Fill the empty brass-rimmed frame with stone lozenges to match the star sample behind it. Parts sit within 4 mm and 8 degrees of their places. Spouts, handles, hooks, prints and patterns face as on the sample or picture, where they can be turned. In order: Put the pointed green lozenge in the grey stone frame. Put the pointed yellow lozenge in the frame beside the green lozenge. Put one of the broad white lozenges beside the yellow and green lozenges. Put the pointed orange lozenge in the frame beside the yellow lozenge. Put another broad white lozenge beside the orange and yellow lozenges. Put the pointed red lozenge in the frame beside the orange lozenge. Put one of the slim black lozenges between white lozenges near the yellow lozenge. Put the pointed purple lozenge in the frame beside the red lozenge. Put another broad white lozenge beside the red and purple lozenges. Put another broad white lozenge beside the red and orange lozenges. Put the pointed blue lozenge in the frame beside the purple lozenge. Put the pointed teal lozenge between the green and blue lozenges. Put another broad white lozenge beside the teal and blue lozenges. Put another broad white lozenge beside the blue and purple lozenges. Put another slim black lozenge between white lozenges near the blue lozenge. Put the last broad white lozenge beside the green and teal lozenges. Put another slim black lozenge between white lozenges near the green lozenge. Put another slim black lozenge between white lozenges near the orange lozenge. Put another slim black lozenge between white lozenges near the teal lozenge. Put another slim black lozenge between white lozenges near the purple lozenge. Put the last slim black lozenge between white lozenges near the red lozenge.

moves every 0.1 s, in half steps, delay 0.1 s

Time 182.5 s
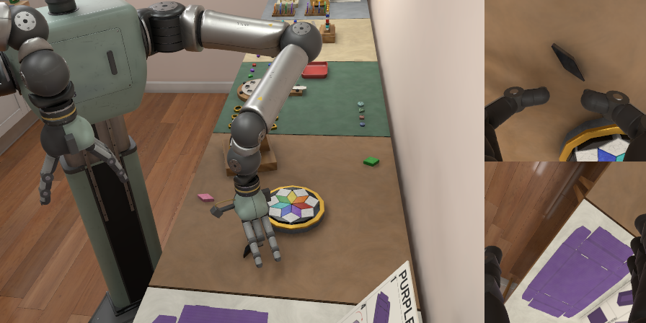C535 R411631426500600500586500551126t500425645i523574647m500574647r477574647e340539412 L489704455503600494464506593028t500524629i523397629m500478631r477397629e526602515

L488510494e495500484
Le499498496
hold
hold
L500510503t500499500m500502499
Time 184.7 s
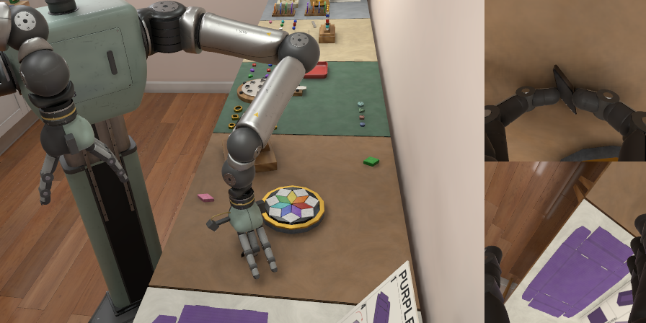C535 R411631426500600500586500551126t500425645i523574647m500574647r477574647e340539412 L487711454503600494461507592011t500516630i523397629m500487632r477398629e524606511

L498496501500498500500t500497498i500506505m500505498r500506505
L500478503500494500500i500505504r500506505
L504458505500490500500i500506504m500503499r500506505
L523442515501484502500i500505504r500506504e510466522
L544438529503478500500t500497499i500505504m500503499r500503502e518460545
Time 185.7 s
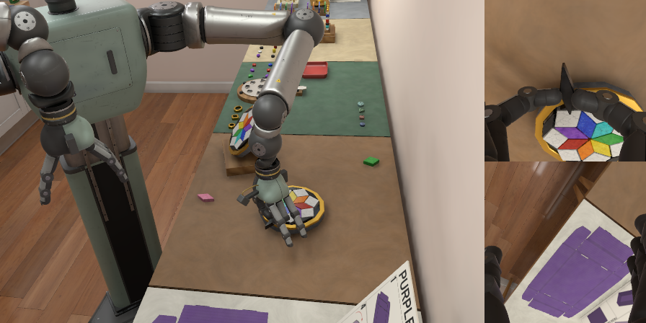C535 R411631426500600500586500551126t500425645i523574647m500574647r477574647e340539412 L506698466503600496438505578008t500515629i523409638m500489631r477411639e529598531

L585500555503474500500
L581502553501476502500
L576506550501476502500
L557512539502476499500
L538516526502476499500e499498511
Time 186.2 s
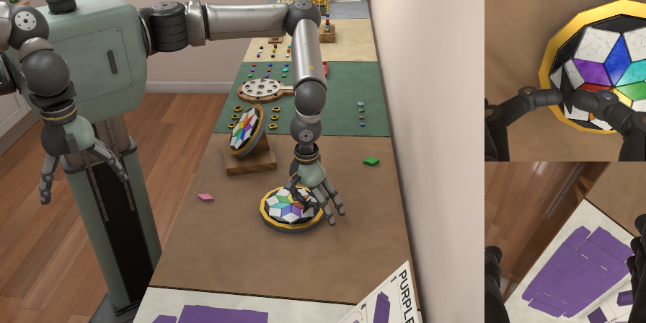C535 R411631426500600500586500551126t500425645i523574647m500574647r477574647e340539412 L529699481502600498421502562008t500515629i523414641m500489631r477413640e529598548

L517510512500486500500
hold
hold
hold
L498498501
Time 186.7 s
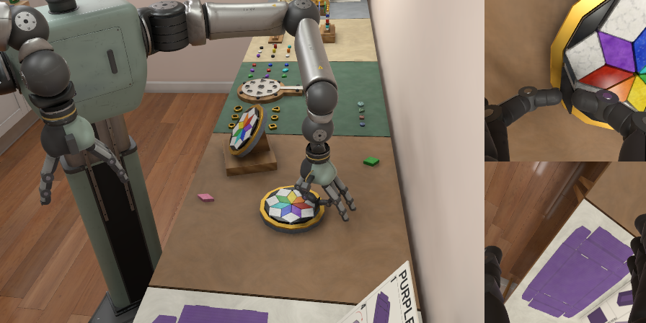C535 R411631426500600500586500551126t500425645i523574647m500574647r477574647e340539412 L534702484502600499415502553008t500515629i523414641m500489631r477413640e529598550

hold
L497500500500498500500
L496504498500496500500
L499506498
L497508500500498500500
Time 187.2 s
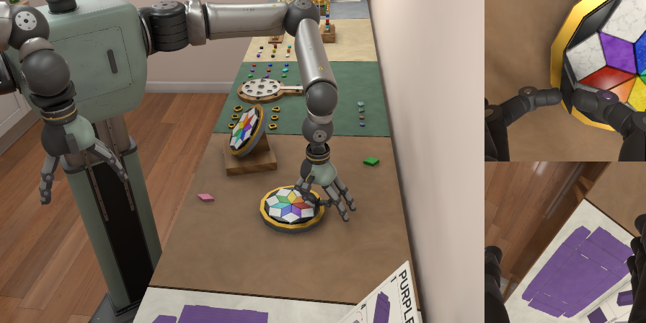C535 R411631426500600500586500551126t500425645i523574647m500574647r477574647e340539412 L534703484502600499414502551008t500515629i523414641m500489631r477413640e529598550

L496508501
L494504502
L494504502
L496506501
L498504501
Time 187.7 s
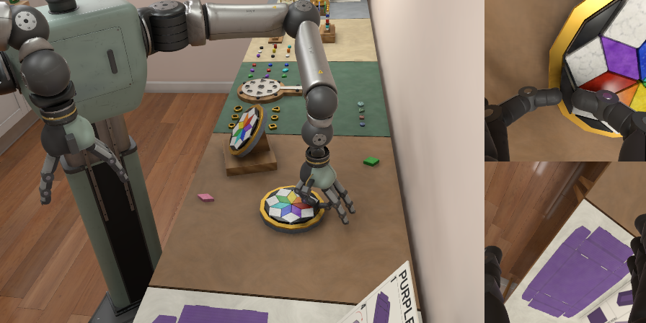C535 R411631426500600500586500551126t500425645i523574647m500574647r477574647e340539412 L534705484502600499414502551008t500515629i523414641m500489631r477413640e529599549

hold
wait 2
Lt500499499m500503498
Lt500500499m500501500
Lt500501500m500499500
Lt500501500
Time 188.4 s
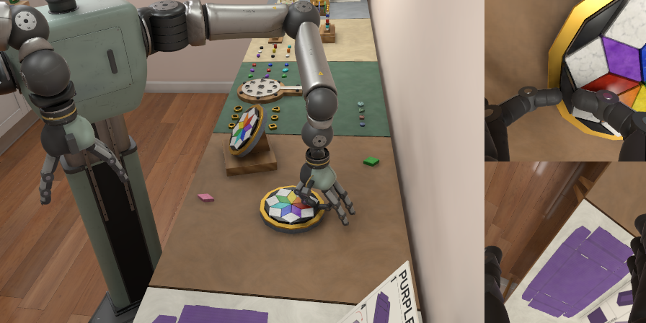C535 R411631426500600500586500551126t500425645i523574647m500574647r477574647e340539412 L534706484502600499414502551008t500515629i523414641m500490631r477413640e529599549

Lt500502500m500498500
Li500492495m500496500r500493495
Lt500501500i500488492r500489492
Li500488491r500489492
L497494500i500491493r500492494
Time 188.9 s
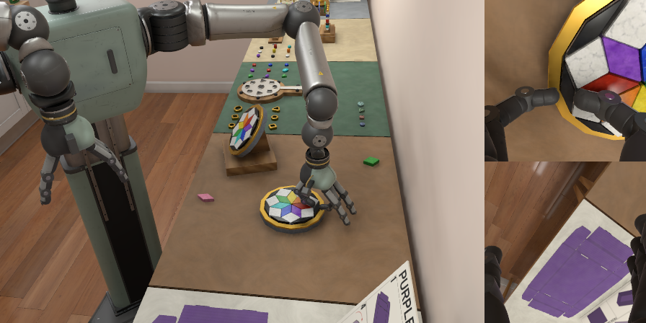C535 R411631426500600500586500551126t500425645i523574647m500574647r477574647e340539412 L534706484502600499414502551013t500517629i523408637m500486631r477408637e529599549

L496486501i500494495r500495496
L496472501500504500500t500502500i500496497m500497500r500496497
L497456503500508500500t500506500m500494500
L496438501501512502500t500509500i500499499m500491500
L493414501501514502500t500511501m500489499
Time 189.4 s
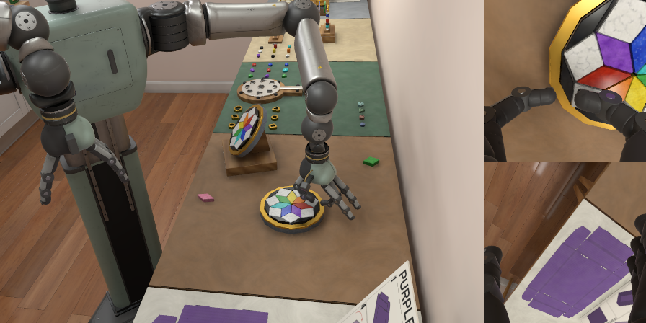C535 R411631426500600500586500551126t500425645i523574647m500574647r477574647e340539412 L534700484502600499415502553018t500519629i523398629m500483631r477398630e529598551

L487400500502516499500t500512501m500488500
Re503504500 L479396499502516499500t500512504m500488504e499464506
L463404496501516502500t500513508m500488508e498452494
L444416494501516502500t500513512m500491511e497442487
L425442493503516500500t500513512m500492510e499444483
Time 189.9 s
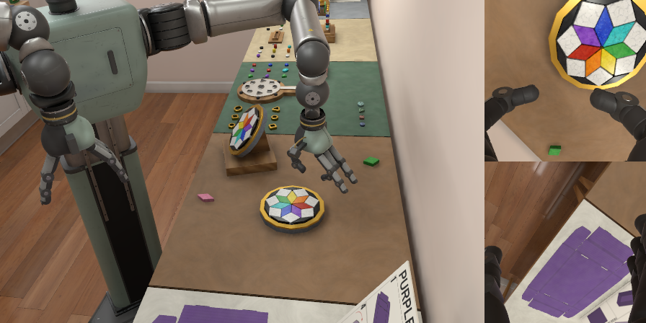C535 R411631426500600500586500551126t500425645i523574647m500574647r477574647e340539412 L529675483501600499424501565051t500534633i523398629m500466635r477398629e528589555

L411470492503516500500t500512508m500489508e500458472
L413492493501516502500t500512505m500488505e499472467
L428500494501514502500m500490502e502484470
L453500496501512502500t500505500
L478498498
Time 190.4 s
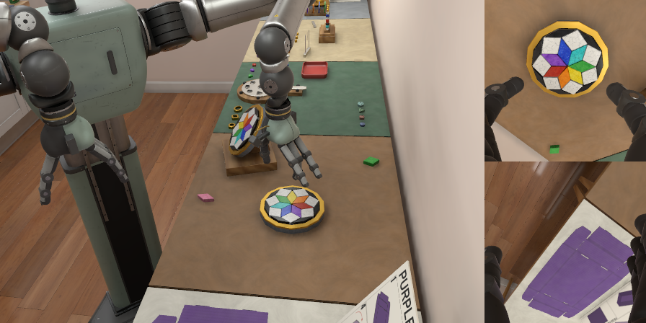C535 R411631426500600500586500551126t500425645i523574647m500574647r477574647e340539412 L509668481501600500434500576086t500553646i523398629m500449647r477398629e528579548

hold
hold
hold
hold
hold
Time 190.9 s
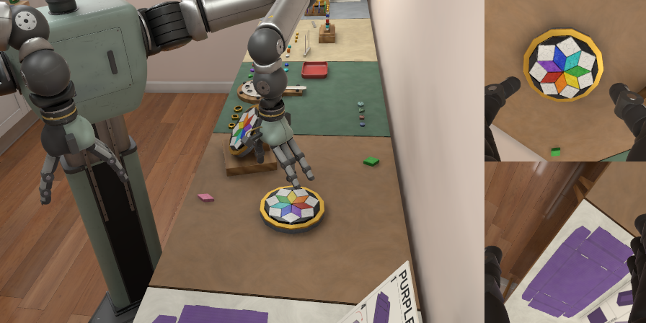C535 R411631426500600500586500551126t500425645i523574647m500574647r477574647e340539412 L506668481500600500437500577090t500555645i523398629m500447646r477398629e528579547

hold
hold
hold
hold
hold
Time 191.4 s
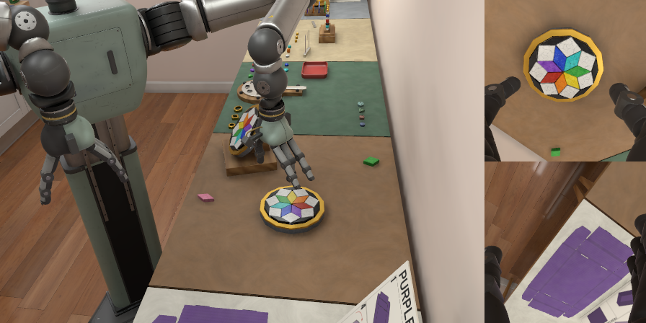C535 R411631426500600500586500551126t500425645i523574647m500574647r477574647e340539412 L506668481500600500437500577090t500555645i523398629m500447646r477398629e528579547

hold
hold
hold
hold
hold
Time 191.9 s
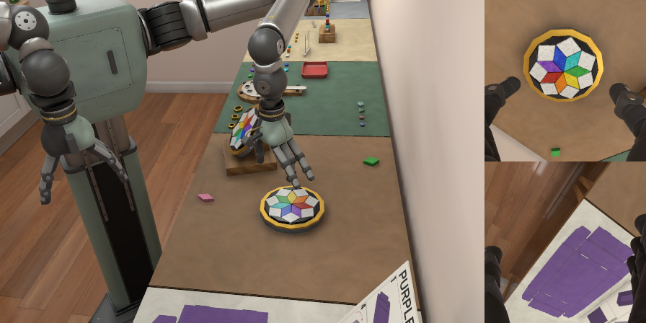C535 R411631426500600500586500551126t500425645i523574647m500574647r477574647e340539412 L506668481500600500437500577090t500555645i523398629m500447646r477398629e528579547

done
